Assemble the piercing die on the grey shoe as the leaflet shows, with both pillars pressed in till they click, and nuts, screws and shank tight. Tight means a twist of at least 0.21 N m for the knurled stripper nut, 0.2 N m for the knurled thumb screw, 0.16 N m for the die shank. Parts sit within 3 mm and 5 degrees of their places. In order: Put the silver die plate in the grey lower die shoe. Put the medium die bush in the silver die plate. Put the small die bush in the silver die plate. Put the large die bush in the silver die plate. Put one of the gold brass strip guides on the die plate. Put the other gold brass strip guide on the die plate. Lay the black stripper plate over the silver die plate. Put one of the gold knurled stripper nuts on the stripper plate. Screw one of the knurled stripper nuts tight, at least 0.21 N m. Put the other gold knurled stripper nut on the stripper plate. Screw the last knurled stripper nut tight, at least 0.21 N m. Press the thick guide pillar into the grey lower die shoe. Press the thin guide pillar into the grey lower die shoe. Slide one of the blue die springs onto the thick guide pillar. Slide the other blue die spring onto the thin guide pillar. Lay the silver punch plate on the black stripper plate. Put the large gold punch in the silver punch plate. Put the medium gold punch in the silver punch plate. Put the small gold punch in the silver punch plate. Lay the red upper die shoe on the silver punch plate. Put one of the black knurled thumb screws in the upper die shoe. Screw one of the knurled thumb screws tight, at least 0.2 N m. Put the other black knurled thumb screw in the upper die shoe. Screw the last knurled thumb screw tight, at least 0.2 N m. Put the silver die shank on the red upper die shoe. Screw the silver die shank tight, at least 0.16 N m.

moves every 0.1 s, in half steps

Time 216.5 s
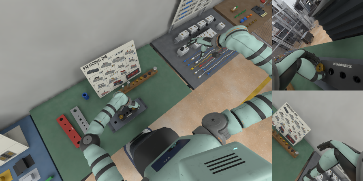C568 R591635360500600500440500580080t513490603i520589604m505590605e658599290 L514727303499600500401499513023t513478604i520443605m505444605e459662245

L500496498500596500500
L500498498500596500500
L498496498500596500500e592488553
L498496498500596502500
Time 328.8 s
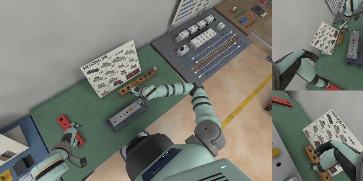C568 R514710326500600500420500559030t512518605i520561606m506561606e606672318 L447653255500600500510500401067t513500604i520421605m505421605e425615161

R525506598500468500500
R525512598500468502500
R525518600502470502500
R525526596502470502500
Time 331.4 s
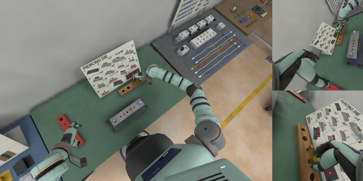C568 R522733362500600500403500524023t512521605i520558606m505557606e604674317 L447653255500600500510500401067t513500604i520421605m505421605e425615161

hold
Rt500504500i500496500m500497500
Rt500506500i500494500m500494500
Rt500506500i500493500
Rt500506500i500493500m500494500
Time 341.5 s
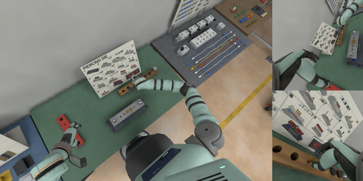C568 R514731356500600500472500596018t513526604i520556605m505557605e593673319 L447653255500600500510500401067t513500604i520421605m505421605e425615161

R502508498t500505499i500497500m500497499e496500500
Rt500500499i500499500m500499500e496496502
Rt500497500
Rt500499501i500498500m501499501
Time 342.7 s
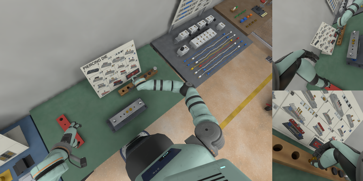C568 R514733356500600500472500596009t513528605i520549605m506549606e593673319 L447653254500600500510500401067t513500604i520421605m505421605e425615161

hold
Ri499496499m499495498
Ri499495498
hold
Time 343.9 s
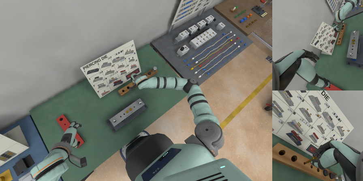C568 R513715350500600501464499593007t513529604i520549605m505548605e596666322 L447653255500600500510500401067t513500604i520421605m505421605e425615161

R483448426500466500500e506476508
R481460422498464500500e500480508
R481468422498464500500
R481474422500464500500
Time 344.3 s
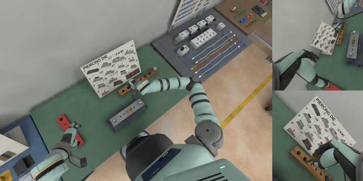C568 R508706333499600501441499581006t513530604i520549605m505549605e597663323 L447653254500600500510500401067t513500604i520421605m505421605e425615161

R481478422500464498500
R481482422498464498500
R481484422498464500500
R481488424498466500500
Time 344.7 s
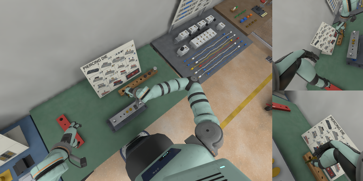C568 R504702316500600501421499562006t513530604i520549605m505549605e594662324 L447653254500600500510500401067t513500604i520421605m505421605e425615161

R481492424498466500500
R481498424500464500500
R483502424500464500500
R485508432498470500500
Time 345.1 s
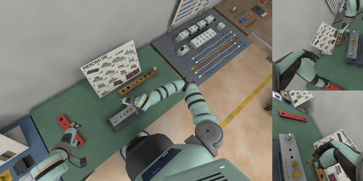C568 R499702300500600501408499539006t513530604i520549605m505549605e588665323 L447653254500600500510500401067t513500604i520421605m505421605e425615161

R487512442498474500500
R492518460500482500500
R496518478500490502500
R500512490
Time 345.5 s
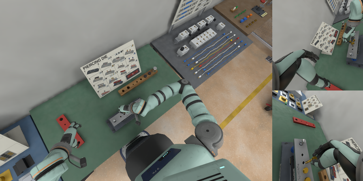C568 R497706291500600501403499525006t513530604i520549605m505549605e585668321 L447653254500600500510500401067t513500604i520421605m505421605e425615161

R502502498498498500500
hold
hold
R504498498
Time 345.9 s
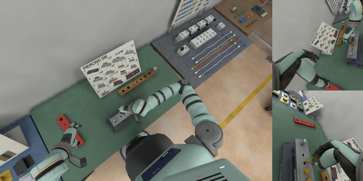C568 R497706291500600500403500524006t513530604i520549605m505549605e585669321 L447653254500600500510500401067t513500604i520421605m505421605e425615161

hold
R502500498
R502504498
R504508500
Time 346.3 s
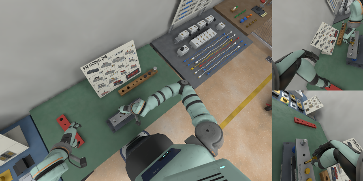C568 R497707290500600500403500524006t513530604i520549605m505549605e585669321 L447653254500600500510500401067t513500604i520421605m505421605e425615161

R504510500
R502516498
R502526498
R504532498
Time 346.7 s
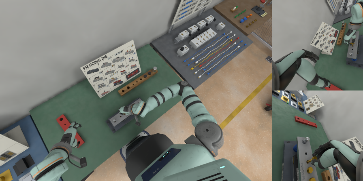C568 R497712290500600500403500524006t513530604i520549605m505549605e586672320 L447653254500600500510500401067t513500604i520421605m505421605e425615161

R504530498
R502526498
R502518500
R502510500
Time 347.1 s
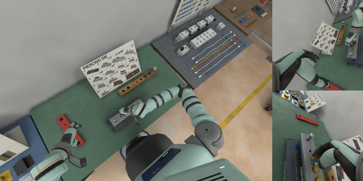C568 R497718290500600500403500524006t513530604i520549605m505549605e587676318 L447653254500600500510500401067t513500604i520421605m505421605e425615161

hold
hold
hold
Rt500504499i499498499m500498499
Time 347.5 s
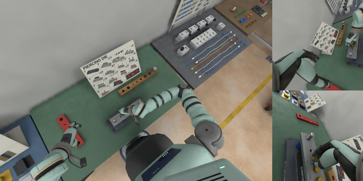C568 R497719290500600500403500524006t513530604i520549605m505549605e587676318 L447653254500600500510500401067t513500604i520421605m505421605e425615161

Rt500499500i500499500m500499500
Ri500501500m500501500
Rt500499500i500502500m500502500
Rt500498500i500503500m500503500
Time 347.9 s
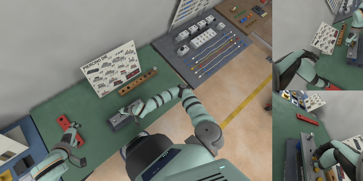C568 R497719290500600500403500524010t513528605i520550605m505551606e587676318 L447653254500600500510500401067t513500604i520421605m505421605e425615161

Rt500497500i500503500m500503500
Rt500495500i500506500m500506500
hold
hold
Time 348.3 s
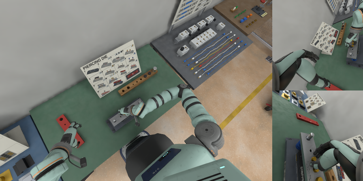C568 R497719290500600500403500524020t512523605i520556605m505556606e587676318 L447653254500600500510500401067t513500604i520421605m505421605e425615161

R504478498 L494492500500506500500t500502501i500498500m500498500
R504454500 L484490502500512500500i500497500m500497500
R508430506500502500500 L472502506500518500500t500502500
R514412512500504500500m501500500 L458516510500526500500
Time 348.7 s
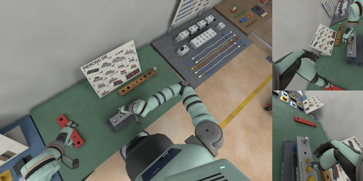C568 R498707291499600500403499525021t512523605i520557605m505557606e586671320 L442653256500600500499500400072t513503605i520418605m505419605e425616161

R522404524500508500500 L450530512500532500500
R530404534500510500500 L448542514500532500500
R538408542500512500500 L446550514500532502500e488526516
R544414550500514500500 L446556514500534502500e488526522
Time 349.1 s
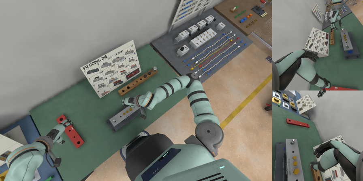C568 R504687299499600501406499533022t512522605i520557605m506557606e592656325 L429663259500600500474500403072t512503604i520418605m505418605e423621163

R549422558500516498500 L448562512500534502500e486534530
R553428562500518498500 L450568512500534502500
R557432566500520500500 L450572512502532502500
R559440569500520500500 L452578512502530502500
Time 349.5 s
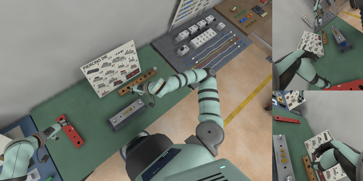C568 R516672314499600501411499546022t512522605i520557605m506557606e605642326 L417680261501600500451500413072t512503604i520418605m505418605e420630170

R559446571500520500500 L456580510500528502500
R561450575500520500500 L460582508500524502500
R563454575500522500500 L464584508500522502500
R563458577500522498500 L468584508500520502500
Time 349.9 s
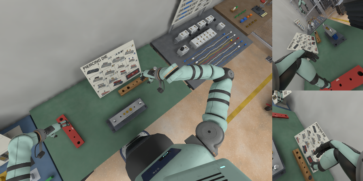C568 R529662330499600500420499559022t512522605i520557605m506557606e620633321 L408699264501600500436501423072t512503604i520418605m505418605e419643180

R563462577500522498500 L472586506500518502500
R565468579500524500500 L476588506500514504500
R567476579502524500500 L482590504500512504500e514550548
R567480579502522500500 L486590502500510502500e518548548
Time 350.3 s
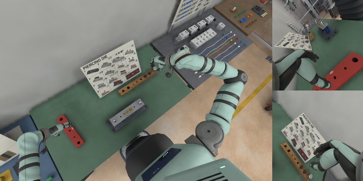C568 R543656348499600500431499572022t512522605i520557605m506557606e630627315 L403719265501600500428501431072t512503604i520418605m505418605e421655190

R563492577500522500500 L490584502500506502500
R557504568500520500500 L494576502500504504500
R542514548502514498500 L496556502
R524520526502508498500 L498536500
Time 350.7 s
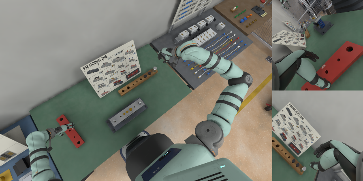C568 R554658361499600500440500580022t512522605i520557605m506557606e635626312 L402735265500600500426500433072t512503604i520418605m505418605e425665199

R510514508 L500516498
hold
R502498496
hold
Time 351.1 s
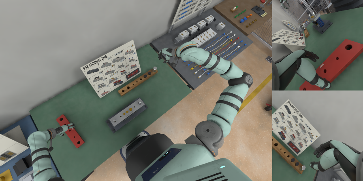C568 R554660362500600500441500581022t512522605i520557605m506557606e635626312 L402736265500600500426499433072t512503604i520418605m505418605e426666200

L500498498
L500504498
L500512498t500496500i500502500m500502500
L500522498502502500500t500495501
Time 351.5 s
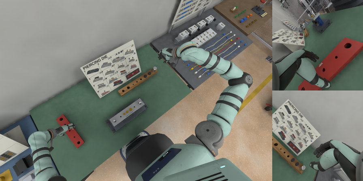C568 R554660362500600500441500581022t512522605i520557605m506557606e635626312 L401739265500600500426500433069t513501604i520419605m505419605e427667201

L500528498t501482501i499508501m500508500
L500524498500500500500t500499500i500503500m500503500
L502518498t500489500i500505501m500505500
Lt500506499i500499499m500498500
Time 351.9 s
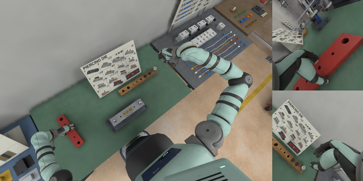C568 R554660362500600500441500581022t512522605i520557605m506557606e635626312 L401744265500600500426500433057t513494605i520424606m505425605e430671207

L502500498t500505499
Lt500506499
Lt500499500i500501500m500503500
Lt500495500i500506500m500505500
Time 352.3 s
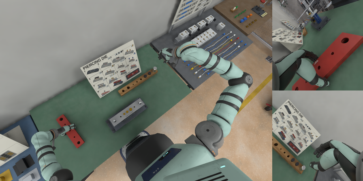C568 R554660362500600500441500581022t512522605i520557605m506557606e635626312 L401744265500600500426500433062t513498604i520424605m505424605e431671207

Lt500494500
Lt500495500i500505500m500505500
Lt499500500i500499500m500502500
Lt501484499i500508500m500507499
Lt502467494i499517499m500515497
Lt504455486i498524496m500522494
Li498524496
Lt504456485i498526495m499523493
Lt504456485
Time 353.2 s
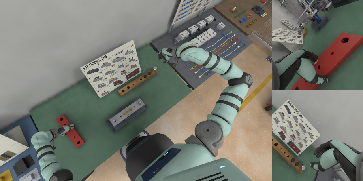C568 R554660362500600500441500581022t512522605i520557605m506557606e635626312 L401744265500600500426500433051t513492605i520428605m505428605e430671207

hold
hold
L502482498
L504464498e486492472
L512442500502504500500
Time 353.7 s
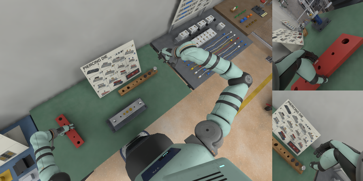C568 R554660362500600500441500581022t512522605i520557605m506557606e635626312 L401740265500600500425500434051t513492605i520428605m504428605e429670204

L522420502502510500500
L542412506500518498500
L560414513500526498500
L570422519500532498500
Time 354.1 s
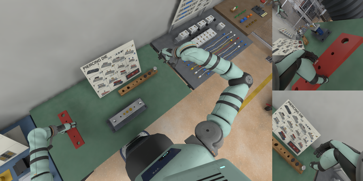C568 R554660362500600500441500581022t512522605i520557605m506557606e635626311 L411723268499600501416500446051t513492605i520428605m504428605e424663196

R502498500 L576430523500534498500
L580440523500536498500e496476524
L580448521500538498500e500478530
L580456521500538498500e504484536
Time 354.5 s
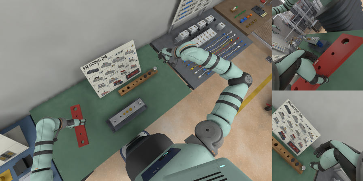C568 R554660362500600500441500581022t512522605i520557605m506557606e635626312 L428713273500600501404500471051t513492605i520428605m504428605e423658198

L580460521500536500500e508488540
L580462521500536500500e510488544
L578464521500536498500e514490548
L580470521500536498500e518494552
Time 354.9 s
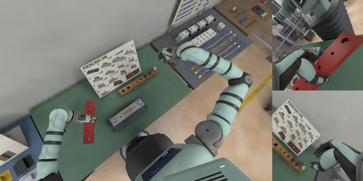C568 R554660362500600500441500581022t512522605i520557605m506557606e635626312 L445706278500600501400500498051t513492605i520428605m504428605e425656207

L578472521500536500500e520490554
L578474519500536500500e523492558
L578476519500536498500e527494558
L578478519500536498500e531492558
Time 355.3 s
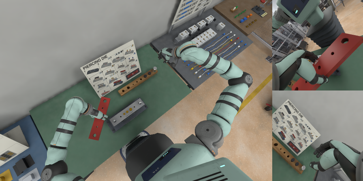C568 R554660362500600500441500581022t512522605i520557605m506557606e635626312 L462702283500600501403500526051t513492605i520428605m504428605e430654218

L578482519500536500500e537492562
L578482521500536500500e543494562
L576486519500536500500e547494562
L576488519500534500500e551494560
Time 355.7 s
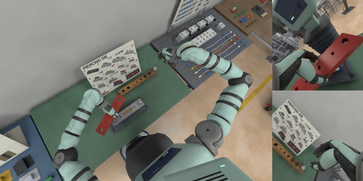C568 R554660362500600500441500581022t512522605i520557605m506557606e635626312 L479700288500600500414500552051t513492605i520428605m504428605e438653232

L576492519500534500500e557494558
L576496519502536500500e564496557
L574500517502536500500e570498555
L570506515500532500500t503455484m501522494e570502545
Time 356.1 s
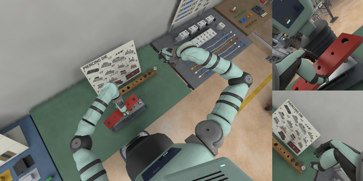C568 R554660362500600500441500581022t512522605i520557605m506557606e635626312 L495701293500600500431500573051t513492605i520428605m504428605e452652244

L560512513502526500500e566504541
L540518508502518500500e550510524
L520518502502510500500e532512512
L506510498e516508506
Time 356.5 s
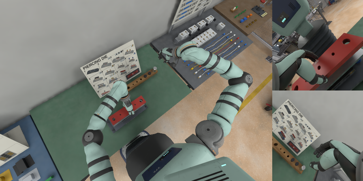C568 R555660363500600500441500581022t512522605i520557605m506557606e635626312 L503707295500600500441500581051t512492605i520429605m506428605e463655249

Le506500504
hold
hold
L502492496
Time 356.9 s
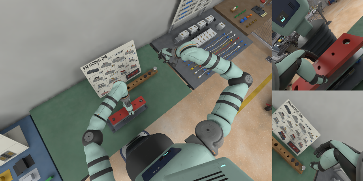C568 R554660362500600500441500581022t512522605i520557605m506557606e635626312 L503707295500600501440499580051t512492605i521429605m506428605e463655250

L502492496500502500500
L500496494500500500500
L500502494498496502500
L500506494498496502500
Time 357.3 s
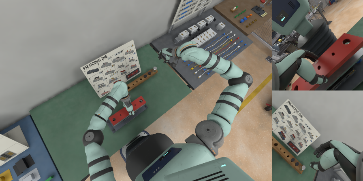C568 R554660362500600500441500581022t512522605i520557605m506557606e635626312 L503708295499600499440500580051t511492605i521429605m506428605e463655250

L500508496t506455484
L500510496
L500510496
L500516496
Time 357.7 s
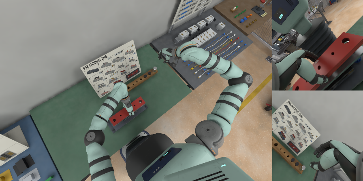C568 R554660362500600500441500581022t512522605i520557605m506557606e635626312 L503712295499600499439500580051t513492605i521428605m506428605e464658249

L500528496
L500528496
L500518496
L500508496
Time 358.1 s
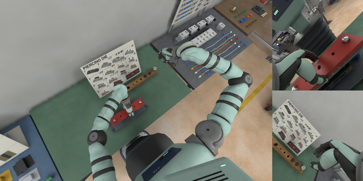C568 R554660362500600500441500581022t512522605i520557605m506557606e635626312 L503718295499600499439500580051t513492605i521429605m506428605e467662249

hold
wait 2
L500502496t504465492i498519498m499517497
L500500496t501488499i499506500m500506500
Lt500501500i500499500m500499500
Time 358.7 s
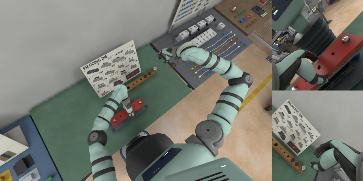C568 R554660362500600500441500581022t512522605i520557605m506557606e635626312 L503718295499600499439500580052t513493605i521428605m506428605e467662249

Lt500501500i500499500m500499500
Lt500501500i500498500m500498500
Lt500501500i500498500m500498500
Lt500504499i500494500m500494500
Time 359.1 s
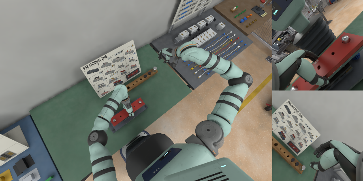C568 R555660362500600500441500581022t512522605i520557605m506557606e635626312 L503719295499600499439500580058t513496605i521426605m506426605e467662249

Lt500510499i500490500m500490500
Lt500506500i499493500m499493500
L498496494t500502500i499498500m499498500
Li499503500m499502500
